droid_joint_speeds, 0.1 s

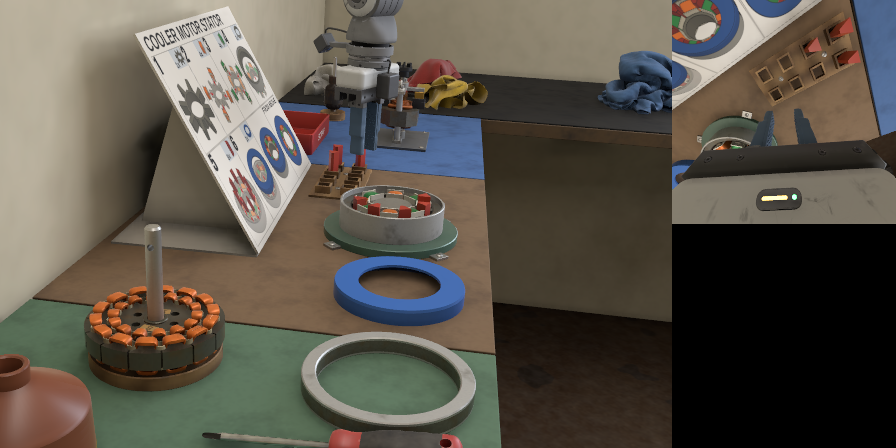R joints 41 50 76 0 53 -9, 552 -426 84, 0 0 -100, -52 -85 0, 29. Torso joints 481. Camera 581 747 382, 1 -94 -34, -100 -2 5

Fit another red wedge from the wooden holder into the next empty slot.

[0.11, 0.67, -1.36, 0.02, 0.75, -1.14, 0.74, 0.000]
